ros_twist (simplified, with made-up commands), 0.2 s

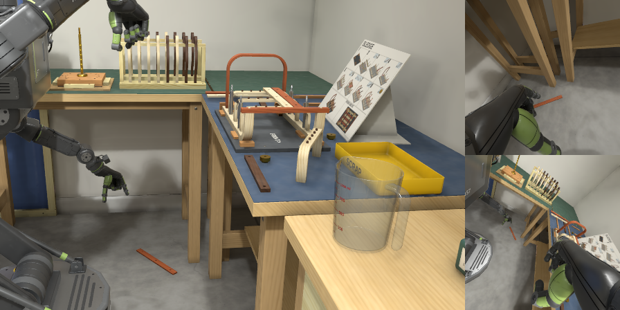R 350 -280 1111, 0 0 -100, 34 94 0, 24, tips 17 19 106, 16 74 107, 6 43 74, -10 41 66, -21 39 59. L 263 385 445, 12 -22 -97, -72 -69 7, 72, tips 15 12 123, 15 -106 124, 6 -44 75, -10 -40 66, -21 -39 60. Base. Camera 409 -1478 1264, 16 93 -33, 99 -16 4

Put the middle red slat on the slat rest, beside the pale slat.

right_twist: {linear: {x: -0.002, y: 0.000, z: 0.000}, angular: {x: 0.00, y: 0.00, z: 0.00}}
right_gripper: {position: 0.024}
right_thumb: {thumb_x: 0.000, thumb_y: 0.000, thumb_z: 0.000}
right_index: {index_x: 0.000, index_y: 0.000, index_z: 0.000}
right_middle: {middle_x: 0.000, middle_y: 0.000, middle_z: 0.000}
right_ring: {ring_x: 0.000, ring_y: 0.000, ring_z: 0.000}
right_little: {little_x: 0.000, little_y: 0.000, little_z: 0.000}
left_twist: {linear: {x: -0.463, y: 0.191, z: -0.159}, angular: {x: 0.36, y: 0.57, z: 0.30}}
left_gripper: {position: 0.072}
left_thumb: {thumb_x: 0.000, thumb_y: 0.000, thumb_z: 0.000}
left_index: {index_x: 0.000, index_y: 0.000, index_z: 0.000}
left_middle: {middle_x: 0.000, middle_y: 0.000, middle_z: 0.000}
left_ring: {ring_x: 0.000, ring_y: 0.000, ring_z: 0.000}
left_little: {little_x: 0.000, little_y: 0.000, little_z: 0.000}
cmd_vel: {linear: {x: 0.000, y: 0.000}, angular: {z: 0.00}}
